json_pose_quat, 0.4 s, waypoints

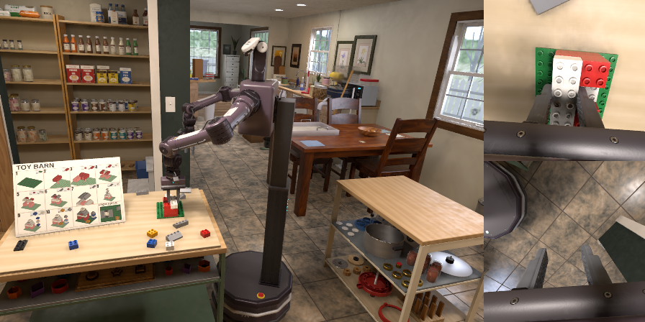R 508 -203 123, 0 0 -100, 96 -30 0, 44. L 366 412 78, 0 0 -100, 90 44 0, 30. Base. Camera -188 1721 789, 16 -93 -33, -98 -19 5
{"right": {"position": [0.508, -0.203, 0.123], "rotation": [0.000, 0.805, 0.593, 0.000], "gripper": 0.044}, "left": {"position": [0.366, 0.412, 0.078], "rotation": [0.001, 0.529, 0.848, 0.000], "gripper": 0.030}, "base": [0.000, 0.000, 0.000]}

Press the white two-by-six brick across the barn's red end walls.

{"right": {"rotation": [-0.002, 0.805, 0.593, -0.002]}, "left": {"position": [0.365, 0.411, 0.064], "rotation": [0.002, 0.529, 0.849, 0.002], "gripper": 0.000}}
